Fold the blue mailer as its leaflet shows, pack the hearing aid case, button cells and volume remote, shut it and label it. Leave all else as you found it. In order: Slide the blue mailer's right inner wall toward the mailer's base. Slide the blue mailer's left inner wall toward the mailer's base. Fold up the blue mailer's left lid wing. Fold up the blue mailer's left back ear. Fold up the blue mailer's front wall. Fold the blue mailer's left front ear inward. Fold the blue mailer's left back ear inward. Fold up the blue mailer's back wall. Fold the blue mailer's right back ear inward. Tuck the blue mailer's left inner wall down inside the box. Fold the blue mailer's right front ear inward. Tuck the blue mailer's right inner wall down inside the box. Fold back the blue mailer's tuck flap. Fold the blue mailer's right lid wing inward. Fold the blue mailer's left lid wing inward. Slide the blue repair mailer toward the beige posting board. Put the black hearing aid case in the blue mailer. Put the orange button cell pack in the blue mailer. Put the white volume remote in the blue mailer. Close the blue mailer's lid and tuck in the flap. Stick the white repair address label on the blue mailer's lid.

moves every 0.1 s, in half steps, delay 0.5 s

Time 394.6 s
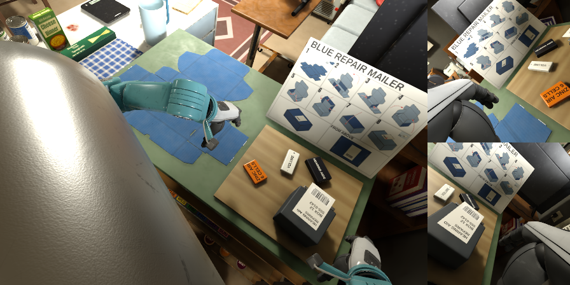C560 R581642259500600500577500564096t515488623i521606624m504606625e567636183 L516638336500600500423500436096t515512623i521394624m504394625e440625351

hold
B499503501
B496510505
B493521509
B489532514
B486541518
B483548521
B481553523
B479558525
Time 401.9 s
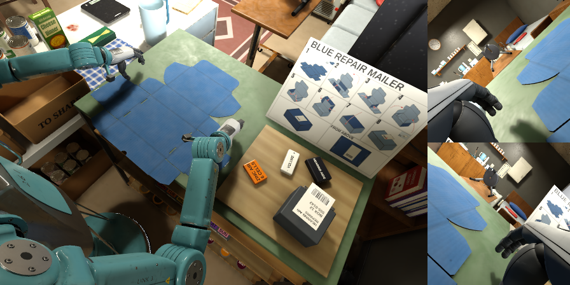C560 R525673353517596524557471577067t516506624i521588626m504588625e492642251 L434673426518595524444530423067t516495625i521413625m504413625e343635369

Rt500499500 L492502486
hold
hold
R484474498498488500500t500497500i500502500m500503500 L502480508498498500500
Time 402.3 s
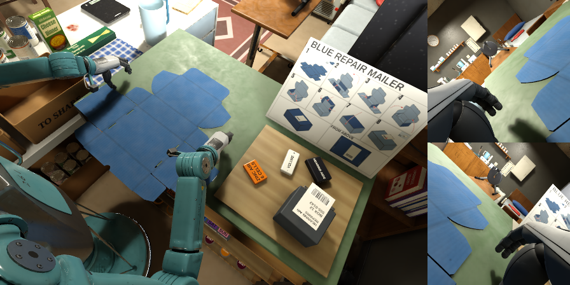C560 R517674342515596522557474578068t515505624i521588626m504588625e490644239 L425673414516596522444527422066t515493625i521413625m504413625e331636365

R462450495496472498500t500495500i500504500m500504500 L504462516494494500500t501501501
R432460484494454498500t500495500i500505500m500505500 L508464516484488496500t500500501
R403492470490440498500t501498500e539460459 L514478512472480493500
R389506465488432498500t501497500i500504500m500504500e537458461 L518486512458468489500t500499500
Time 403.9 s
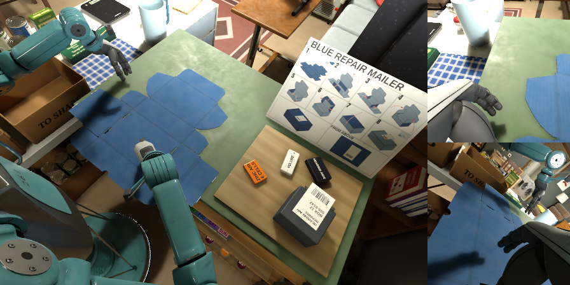C560 R461670324500600508446493584095t515491624i521602625m504602625e504630236 L432665412546577456505448415066t515494625i521413625m504413625e354634370

R500518500498500500500 L522508493454464489500
R500522500498500498500 L524508489472476493500
R500522500 L526512483486486496500
R498514500 L533508477e506506494
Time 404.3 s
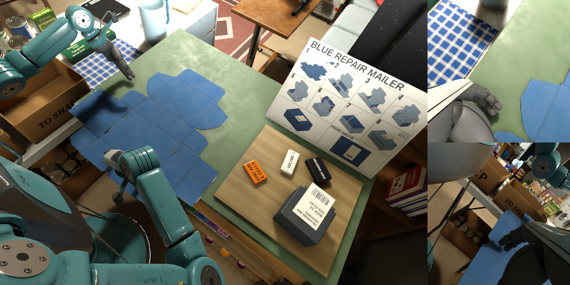C560 R443675319499600501420498560096t515488623i521606624m504606625e501634245 L436665413568552448522418447066t515494625i521413625m504413625e362633369

L541504471e502502498
L543500469500500500500e504500500
R502496504500500498500 L541500471e506500500
R510468518508500496500 L526500481
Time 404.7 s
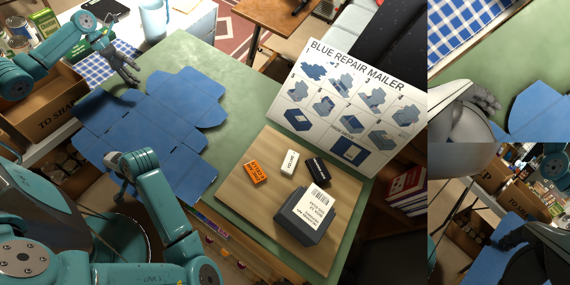C560 R443678319499600500419499559096t515487623i521606624m504606625e500635245 L442665412585528455523404485066t515494625i521413625m504413625e367633368

R519442534520500491500 L510500494m500498500
R525446547534500481500
R529468557543500473500
R530488559549500469500 L500502500
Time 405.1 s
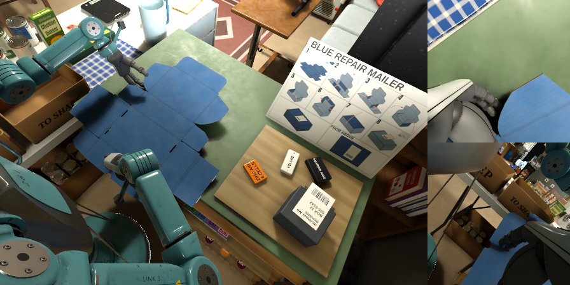C560 R443680319499600500419499559096t515487623i521606624m504606625e500635245 L450666406586527457524404488066t515494625i521413625m504413625e368634367

R527502555553498467500
R525512549555496467500
R525520543555496467500 Lm499498500
R521528533547498471500
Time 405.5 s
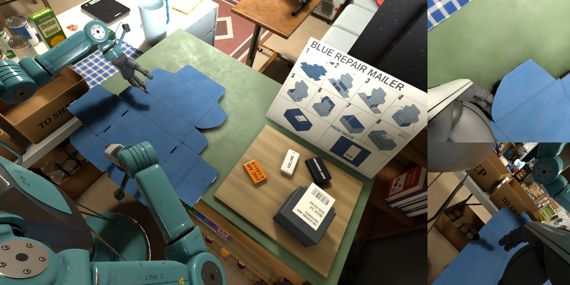C560 R447671325506599514419497558096t515487623i521606624m504606625e502634247 L453666404586526457523404488066t515494625i521413625m504413625e369634367

R515534524537498475500
R506542514520498483500
R502544504 L498498498502502498500m500497500
R500532500 L494482490514506494500
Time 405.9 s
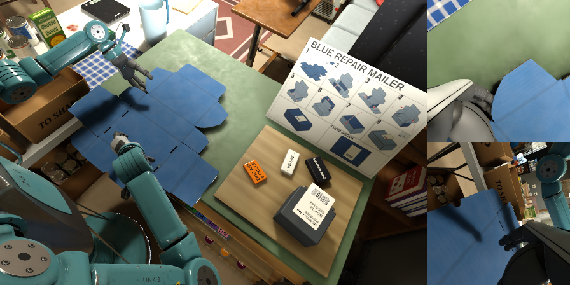C560 R453670338528583548417495556096t515487623i521606624m504606625e499636243 L453666404586526457523404488066t515494625i521413625m504413625e369634367

Rt503502501 L490466482524510491500
Rt506502501 L494472486518508492500m500502500
Rt508503502 L498488496m500503500
Rt509503502 Li500502500m500504500
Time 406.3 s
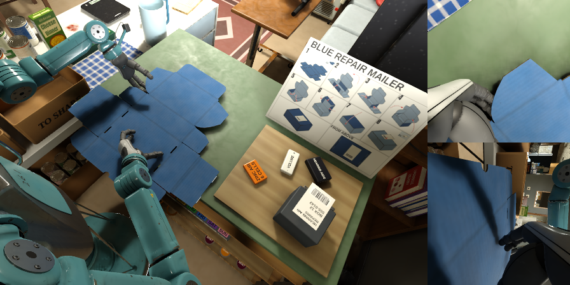C560 R457676345539562568416496553096t514487623i521606624m504606625e492641237 L453666404586526457523404488066t515494625i521412625m504413625e369634367

Rt510503502i505500500 Li500503500m500505500
Rt511503502 Lm500506500
Rt512504502i506500500 L494486490512504496500i499503500
Rt513504502 L483464472534510487500i499503500m500506500
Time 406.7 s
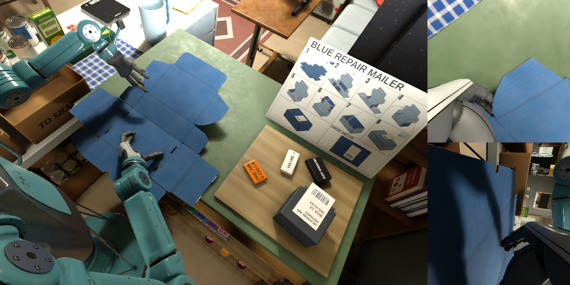C560 R457677345540561569415495553096t509486622i517606624m504606625e491642236 L452661401585528456518405475069t515494625i521411625m504408625e364637365

Rt514505502i507500501 L471452455552514481500i499503500m500507500
Rt514505502 L463452443559516478500
Rt514506502i508499500 L456462435561516478500
Rt514506502 L452472427561516476500m500506499
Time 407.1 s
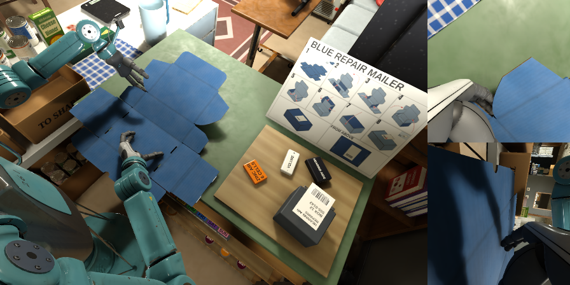C560 R457677345540561569415495553096t510486622i517606624m504606625e491642237 L452661401585527455517405475068t515494625i522411625m504409625e364637365

R504522498496502500500t514506502i508499500 L448486423561514474500
R502522498t514506502i507497501 L446502423561514472500m500507499
R502522498t514506502i506494502 L446518425561516472500e380496405
Rt514506502i506492503 L446532429561518472500m501508499
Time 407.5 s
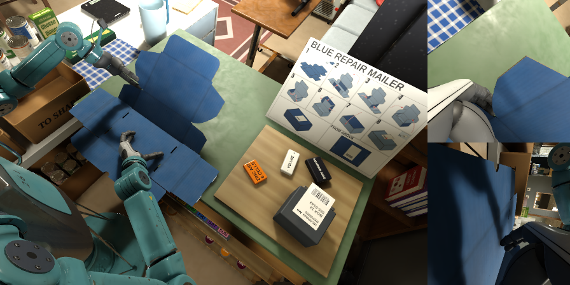C560 R457677345540560569415496553096t512486622i519606624m504606625e491642237 L447654395585531457505414449067t515494625i521412625m504411626e351644358

Ri505491503 L450540437555518475500i500499501
Rt514507502i505489503 L461542451547516477500i501498500m501509498
Ri504487504 L473534469532510485500
Ri504486504 L488520484514504494500
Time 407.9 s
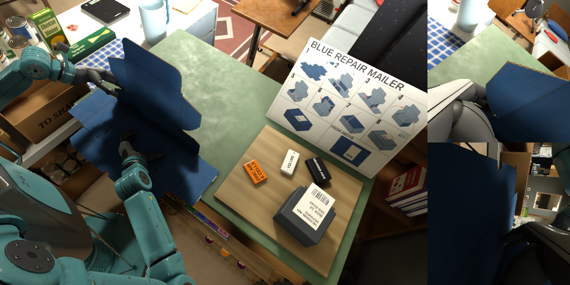C560 R457677345540560569415496553096t514487623i521608623m504606625e491642237 L435651378587535464484451414067t515494625i521414625m503411626e329650342

Ri504485504 L498506496504502498500m502509499
Ri503484504 Lm502509499
Rt513508502 Lm502510499
hold
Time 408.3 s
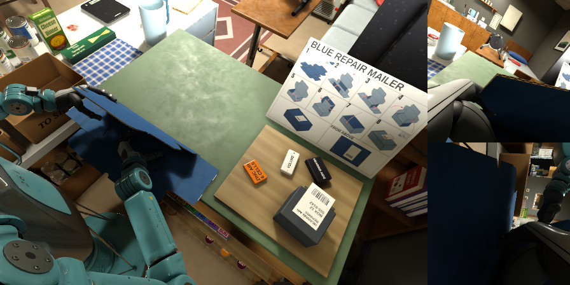C560 R457676345539560570415495552096t515487623i522607623m504606625e492642237 L425658365589532467468493406067t515494625i521413626m503410625e308644328

L512488512486496504500
Rt513509503 L531466533464490515500
Ri503486503 L545454551449486521500
Rt513510503 L552454559443484523500
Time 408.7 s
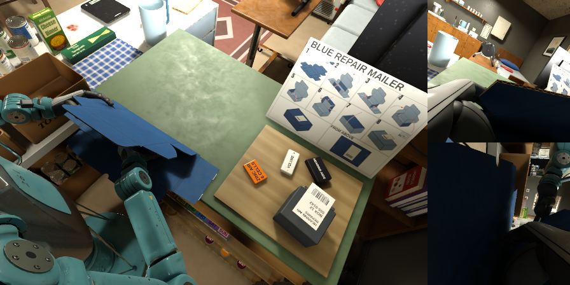C560 R456676345539560570415495552096t515487623i522605624m504606625e492642237 L423660363589532468466501406067t515494625i522412625m503411625e305642328

L556464565443484525500
L558472569443486525500e611504599
Rt512511503 L556484571443488523500m502507500
L554496571443488521500
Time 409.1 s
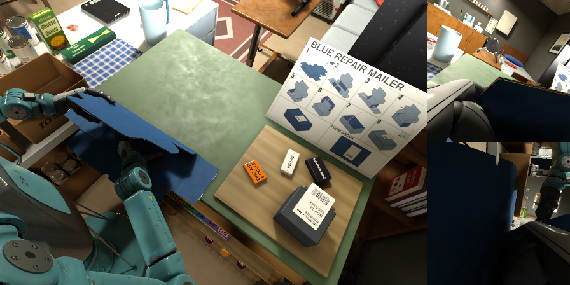C560 R456676345539560570415495552096t515486622i522604625m504606625e492642237 L425657366589532467469489406066t515494625i522412625m504413625e310645328

L522504571456490517500
Rt511512503 L468506571480496509500m502506500
Ri506491502 L428508562502504502500
L421510542518514498500m500497500
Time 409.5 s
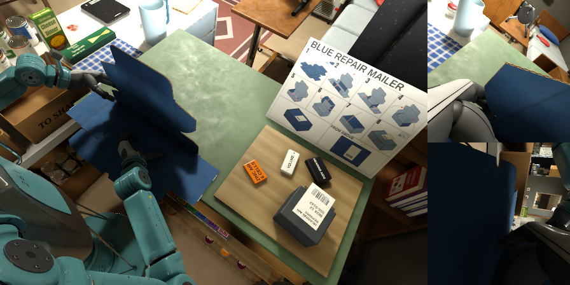C560 R457676346540560569415496553096t516486622i520601625m504606625e491642237 L436651379586534463485448416066t515494625i522412625m504414625e331650343

Rt511512504 L432506520534526493500m499494500
L438502502548536491500m499494500
Ri507492502 L440498492554542489500m499496500
L444496485554542489500
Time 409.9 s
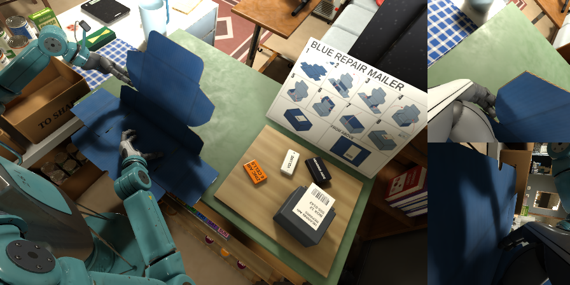C560 R457676346541560569416496554096t516486623i520599626m504606625e491643237 L441651391585532458497424435064t515494625i522412625m505417625e343645356

Rt510512503i507493501 L448498483554542489500
L450498483554542489500
Ri508494501 L460498489542534491500
L480500497520518495500
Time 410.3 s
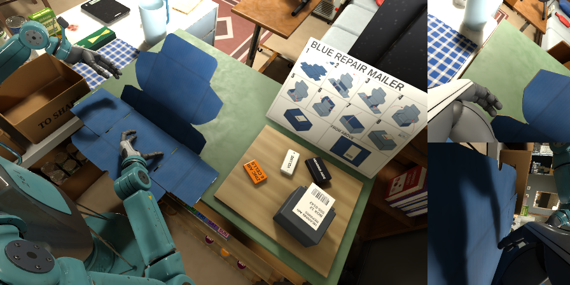C560 R457676346541560569416496554096t516487623i520598626m504606625e491643237 L424652398579539452482440422065t515494625i522412625m505414625e329643355

Ri508493502
Rt510511503
hold
Ri507493501
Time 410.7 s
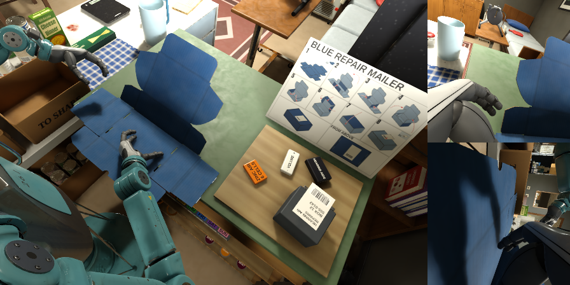C560 R457676346541560569416496554096t516488623i520598626m504606625e491643237 L412652394567553448453476415066t515494625i522412625m504412625e316640351

Rt509510503i507494501
hold
hold
Rt509509503
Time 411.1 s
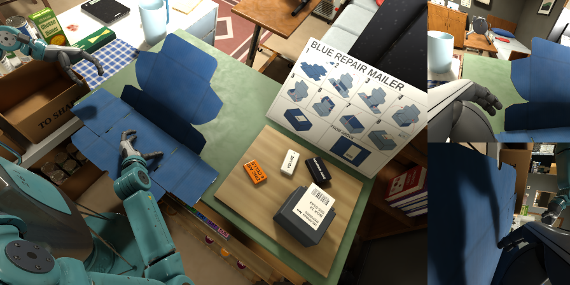C560 R457676346541559569416495554096t516489623i521599626m504606625e490643237 L409652394564556447446485417066t515494625i522412625m504412625e313639350

Ri508494501
hold
Rt509508502
hold
R504526498t509508502i507493502 B498499500
R506526504 B496499499
R510526508t509508502i507493501 B493500499
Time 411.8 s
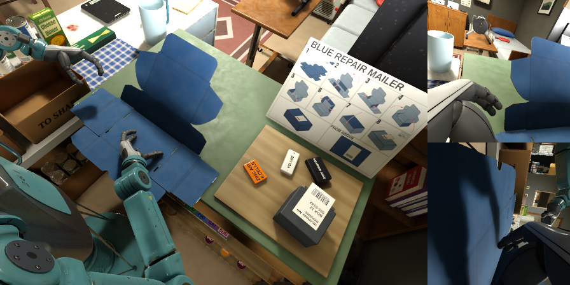C560 R457676346541560569416495554096t516489623i521598626m504606625e491643237 L409652394564556447446484417066t515494625i522412625m504412625e314639350

R514526514t509507502 B490500499
R516526518i507494501 B487500499
R517526520494498500500t508507502i507493502 B486500499
R517526520 B486500499
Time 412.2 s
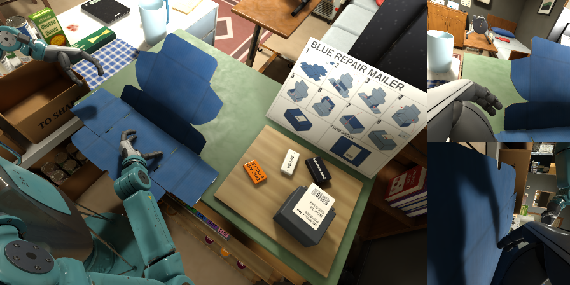C560 R457676346541560569416495554096t516489623i521598626m504606625e490643236 L409652393564556447446484418066t515494625i522412625m504412625e313639350

R516526518t508506502 B487500499
R514526516492498500500 B488500499
R512526512i507494501 B490499499
R508526508i508495501 B493499499
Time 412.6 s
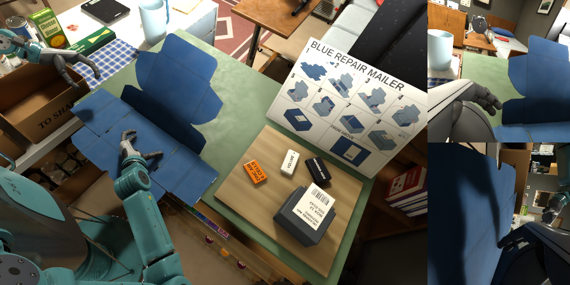C560 R457676346541559569416495554096t516489623i521599626m504606625e489642236 L406652389564556447445484418066t515494625i522412625m504412625e311639347

R506526502t508505502 B496500499
R504526496492498500500i508495501
Rt508504501
Ri508496501
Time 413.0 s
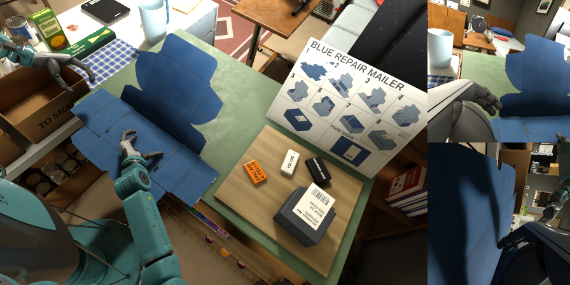C560 R457676346541559569416495554096t516489623i521598626m504606625e488641235 L403652385564556447445484418066t515494625i522412625m504412625e308639342

hold
R502526494t508504502
Ri507497500
Rt508503501
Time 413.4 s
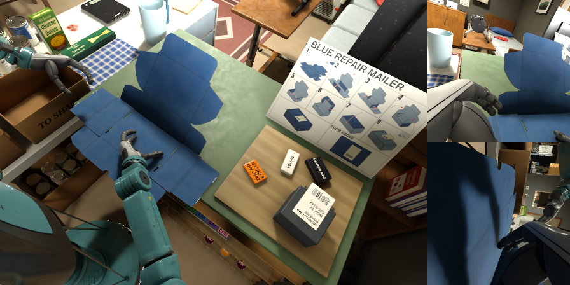C560 R457676346540560569416494554096t516489623i521598626m504606625e487640235 L403652383564556447445484418066t515494625i522412625m504412625e307639341

hold
hold
Rt507503501
R502502502500500500500i507496501
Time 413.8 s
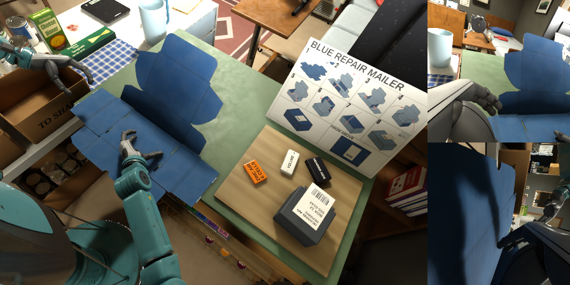C560 R457676346540560569416495554096t516489623i521598626m504606625e487640235 L403652383564556447445484418066t515494625i522412625m504412625e307639341

Ri507495502
R500504500i505494502
Rt503502500i503494501
R502508498490500504500t502502500i501496500 L500500490508506498500
R504506502474500515500t501501500i500497500 L503502464528520489500
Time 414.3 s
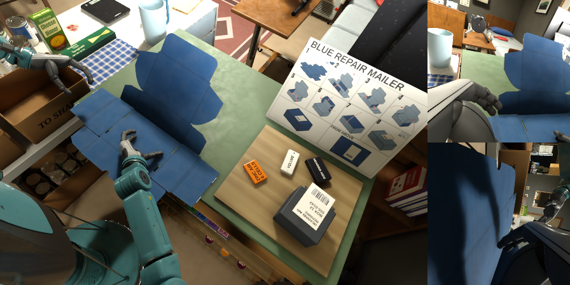C560 R457676346541560569416495554096t516489623i521598626m504606625e487640235 L403652383564556447445484418066t515494625i522412625m504412625e307639341

R506504504461502523500t501501500i499497501 L505504442546530483500
R508502504455502525500t500501500i499498501 L504504434556536481500
R506502506455502527500t500500499i500499500 L504504432556536481500
R506502506455502527500i500499500 L504504432556538481500
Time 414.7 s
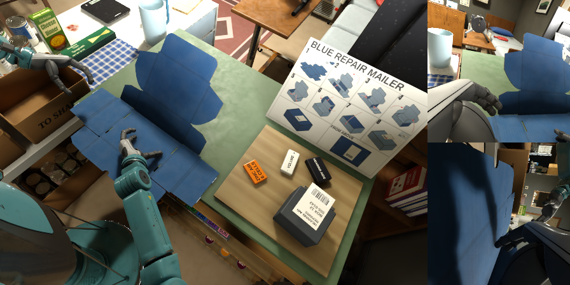C560 R457675346540559570416494554096t520489624i526596627m504606625e487640235 L403652383564556447445484418066t515494625i522412625m504412625e307639341

R506502506455502527500i499500500 L504506430556538481500
R506500508455502527500t502502501 L502506428558540481500
R506500508455502527500t502504502i499500500 L504508424557540479500
R506500508455502527500t501503501 L508510420555538479500
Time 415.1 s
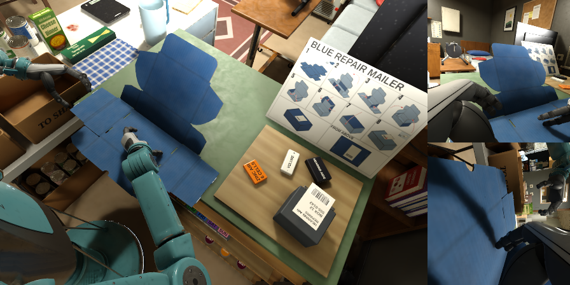C560 R458675347530580552417495556096t518490623i524595627m504606625e494633244 L403653372560566453428517433066t515494625i522412625m504412625e304641334

R504504508463502523500t499503500i499503499 L514516418551534479500
R500516506476502513500t499501500 L518522422540526483500
R500524502t498498500i499503499 L526530425526518485500
R500526498496500498500t498496499 L534542427512510486500
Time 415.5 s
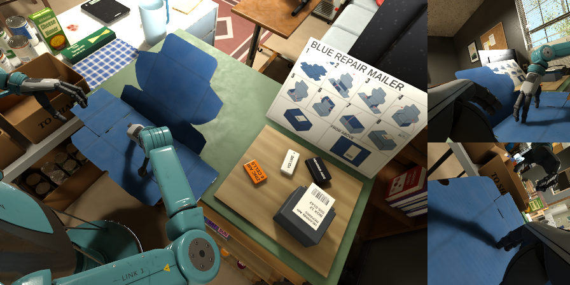C560 R458676347513597523419497559096t518490623i522596627m504606625e498625256 L404654357558574466419549468066t515494625i522412625m504412625e302642325

Rt497497498i500503499 L538562437502504488500
Ri500505499m499503501 L529586461e537522449
Rt498500499i500505499m499504501 L522590491500500498500
Rt499501500i500503499 L529564525
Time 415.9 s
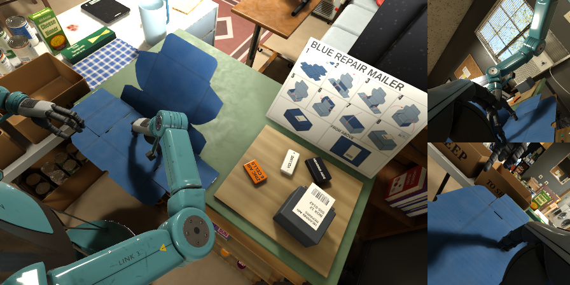C560 R459676348499600502420498560094t518493623i521598626m505606625e495622266 L407657343563575477424565502066t515494625i522412625m504412625e302645315

Rt498503501m499504501 L533524543500498502500
Rm499505501 L525484535500494508500
Rt497502501i500501500 L517458520500488514500
L516446516502484516500
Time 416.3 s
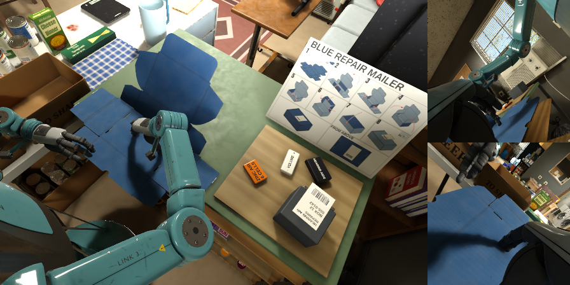C560 R458676348498600502420497560096t517490622i521604625m504604625e494622266 L414672330568570478430571508066t515494625i522412625m504412625e308649304

Rm501505500 L519446520500482518500t496496500
L523446525500480518500t496494500
Rm502506500 L525452529501476520500t496493500
Rt497501500 L529458535499472520500
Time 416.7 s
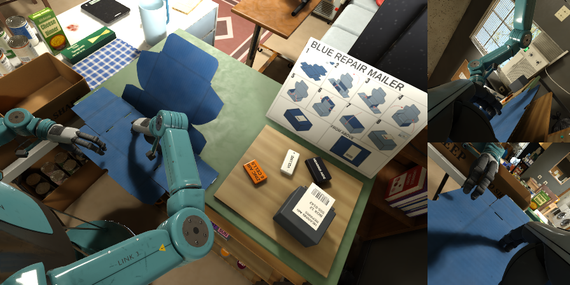C560 R459676348499600502420498560096t517491622i521605624m503605625e495622266 L419675335566572480427568506070t518497624i522412625m504412625e315652307

L531466543497468520500t497494500
Rt496501500m502506500 L531474547497468520500t498494500e568516508
L531484549497468520500e563510522
Rm502506500 L531492551494466518500t498494500e559508529
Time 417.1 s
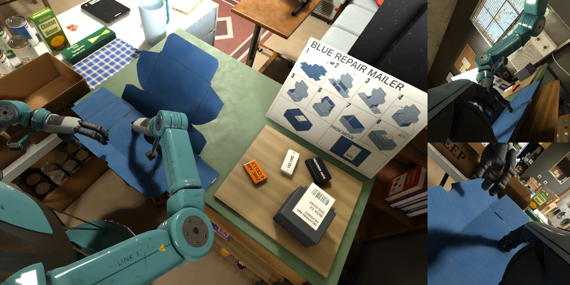C560 R459676348499600502420498561096t516491623i521606624m503605625e495622266 L421666339559580487420559498070t516497624i522412625m504412625e314652310

L529498553494464516500t498493501e557506527
L529506553494464516500e553502527
L527514551492466514500e549498525
L523520547492468512500e541498525
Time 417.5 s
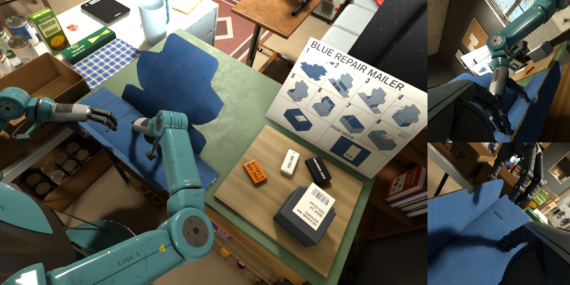C560 R459676348499600502421498561096t517492623i521606624m503606625e495622266 L427660346548587497414547479068t515495624i522412625m504412625e327656309

Rt496501500 L517520540494472510500e531498521
L511512524498484506500e516498512
Rm502503501 L500498504502500500500e488496514
L485484478508520490500t497494499e449494521
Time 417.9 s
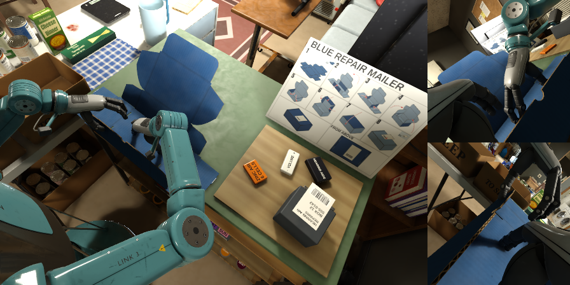C560 R459676348499600502421498561096t516492623i521606624m504607625e495622266 L433661357535593503417533454067t515494625i522412625m504412625e338657315

L473476459510536484500e418492520
Rt495501500m501502501 L465478445510542482500e406488514
L453478443501540480500t499498500
Rm501502500 L429470454481534478500
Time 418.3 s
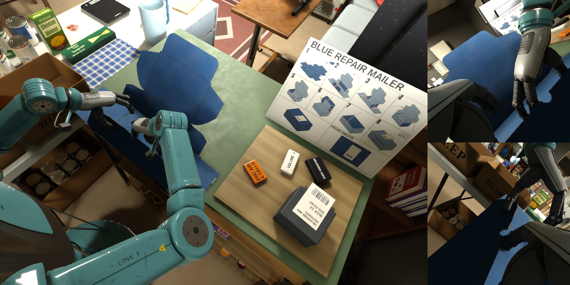C560 R459676348499600502421498561096t516492623i521606624m504608625e495622266 L436664363529596504424526441067t515494625i522412625m504412625e345656319

Rm501501500 L409464474461524479500t500501500
L402474498450504483500t501503500
L404490518444486489500t502504500
L405502528442476493500e413452464
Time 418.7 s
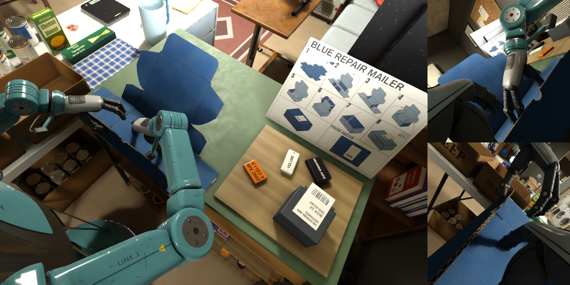C560 R459676348498600502421498561096t516491623i521606624m504608626e495622266 L430659353540592502415538463063t513490624i522412625m504412625e332655322

L407508534440470494500t501502500
Rm501501501 L409518534440468494500
Rm501500501 L415536528440470496500
L426562518442472493500
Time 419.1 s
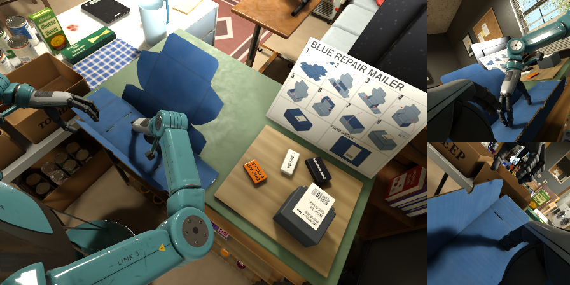C560 R458676348499600502421498561096t516491623i521606624m504607625e495622266 L412653348551582474417539461064t514491624i522412625m504412625e307645326

L446570509452476493500
L472544505472486497500
hold
Rm501499501
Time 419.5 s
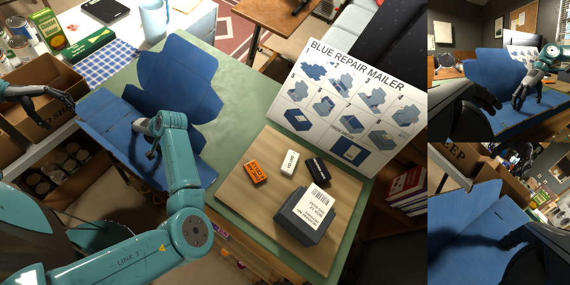C560 R458676348499600502421498561096t516491623i521606624m504608625e495622266 L394655354562564454430519432066t515493624i522412625m504412625e292636318

Rt495502500
hold
hold
hold
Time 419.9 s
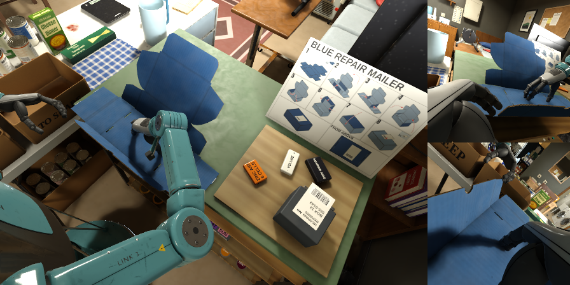C560 R458676348499600502421498561096t516491623i521606624m504607625e495622266 L385665356571548448440500420066t515493624i522412625m504412625e289635308

L500502504
Rm501498501
hold
hold
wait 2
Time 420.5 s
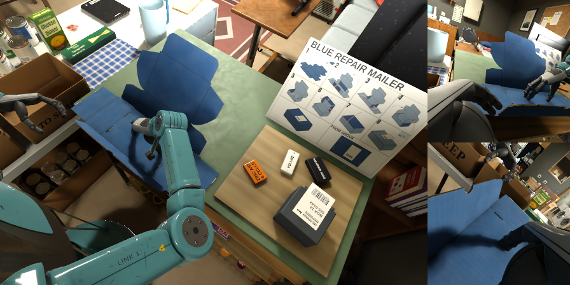C560 R458676348499600502421498561096t516491623i521606624m504607625e495622266 L385665356570548447440500420066t515493624i522412625m504412625e289635308

Rm502498501
hold
hold
hold
Rm502497502
hold
hold
Rm501497502
hold
hold
hold
Rm501497501
hold
hold
hold
Rm501496502
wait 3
L516536494
